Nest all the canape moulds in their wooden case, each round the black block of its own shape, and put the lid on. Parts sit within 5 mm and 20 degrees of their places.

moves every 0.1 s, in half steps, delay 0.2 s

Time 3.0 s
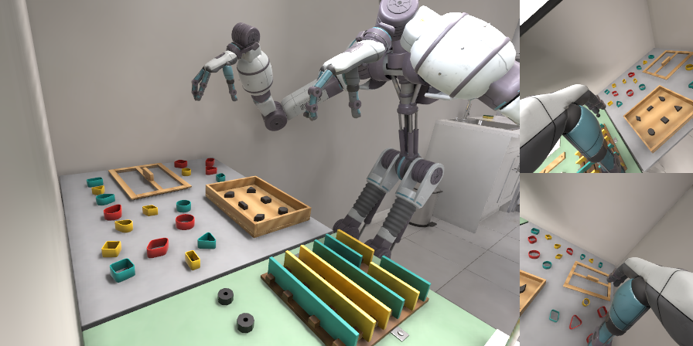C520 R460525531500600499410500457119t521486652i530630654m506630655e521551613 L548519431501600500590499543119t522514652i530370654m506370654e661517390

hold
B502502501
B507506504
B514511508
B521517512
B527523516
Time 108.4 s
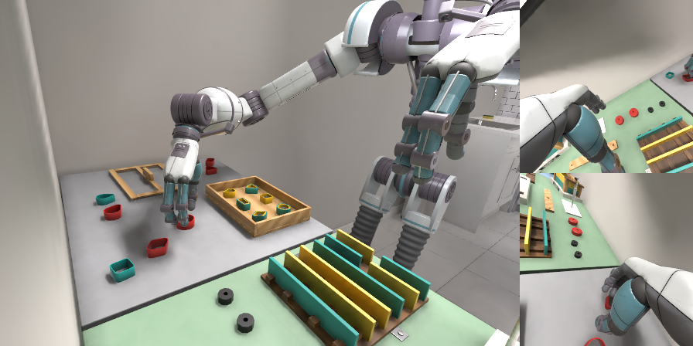C520 R458580401502600500477501403051t521522653i534594655m509594654e494535534 L558519338501600500577499563119t522514652i530370654m506370654e684505332

R446502423501538504500e501502413
R444502426501538504500
R444508426499538504500
R449520429499538504500
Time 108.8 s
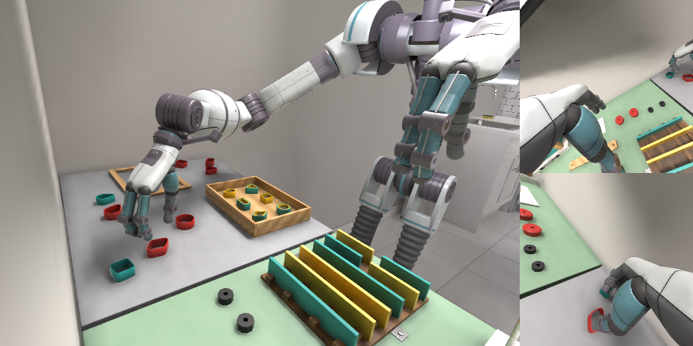C520 R446580384502600500450501413051t521522653i534594655m509594654e494536515 L558519338501600500577499563119t522514652i530370654m506370654e684505332

R459530444501530504500
R477538467501520504500
R490536487501512504500
hold
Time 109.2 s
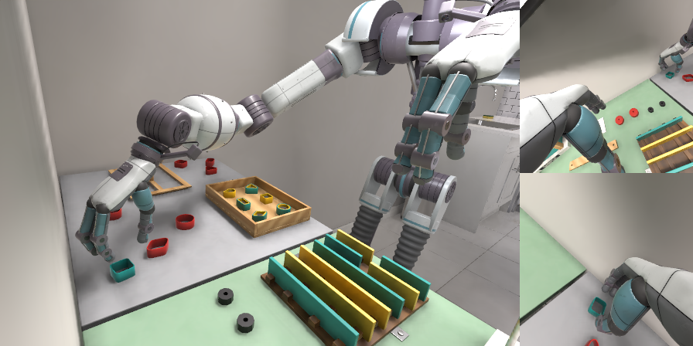C520 R438586372501600500433501426051t521522653i534594655m509594654e497536499 L558519338501600500577499563119t522514652i530370654m506370654e684505332

R500504502
R500502502
hold
hold
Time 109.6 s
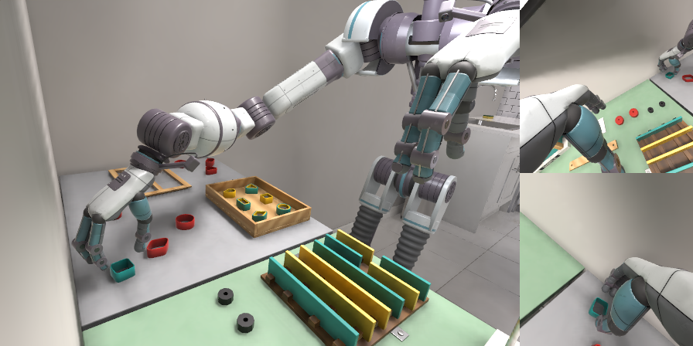C520 R438588372500600500431500428051t521522653i534594655m509594654e498537498 L558519338501600500577500563119t522514652i530370654m506370654e684505332

hold
hold
Re519522491
Re534538483
Re541542478
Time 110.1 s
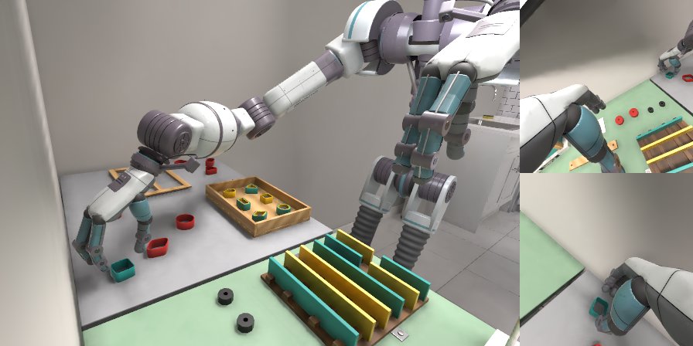C520 R438588372500600500431500428051t521522653i534594655m509594654e498537498 L558519338501600500577499563119t522514652i530370654m506370654e684505332

R500496498e539536476
Re540532474
R500502500e535526476
Re520514487
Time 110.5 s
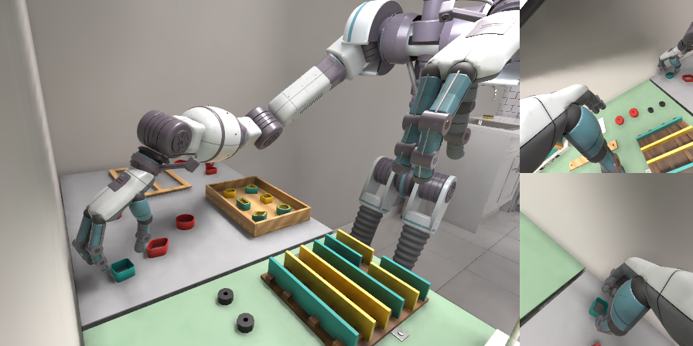C520 R438588372500600500431500428051t521522653i534594655m509594654e508547493 L558519338501600500577499563119t522514652i530370654m506370654e684506332

hold
hold
hold
R500514500
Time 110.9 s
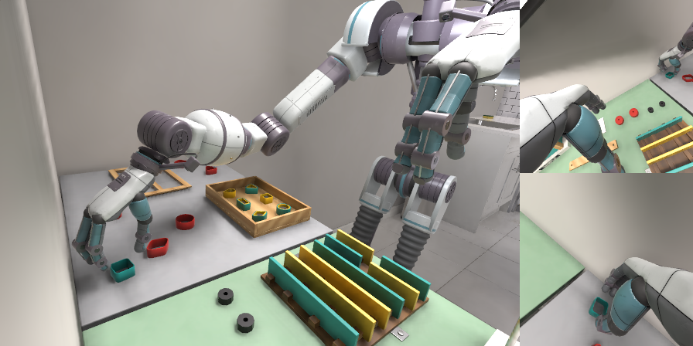C520 R438588372500600500431500428051t521522653i534594655m509594654e511549491 L558519338501600500577499563119t522514652i530370654m506370654e684506332

R500528500500498500500t500501500i500497500m500498500
R502534500t500505500i500494500m500495500
R500530500
R500520500t500505500i500494500m500495500
